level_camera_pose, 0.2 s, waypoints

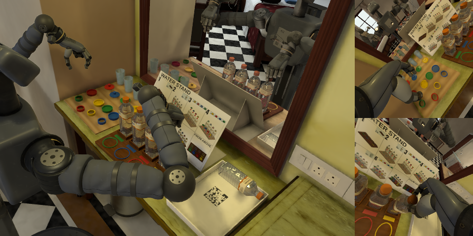R 23 744 879, -1 100 0, 79 0 61, 12, tips 16 28 124, 15 65 125, 7 45 63, -10 43 56, -22 42 51. L -394 688 1212, 0 100 0, -94 0 -33, 53, tips 15 -13 124, 24 -80 125, 6 -81 125, -10 -40 66, -22 -39 60. Base. Camera 966, 5 62 79, 100 -7 0
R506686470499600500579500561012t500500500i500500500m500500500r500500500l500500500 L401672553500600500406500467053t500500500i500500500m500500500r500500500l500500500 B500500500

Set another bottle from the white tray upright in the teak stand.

R506686469499600500579500561000t502519494i503483494 L401672553500600500406500467052r500500499
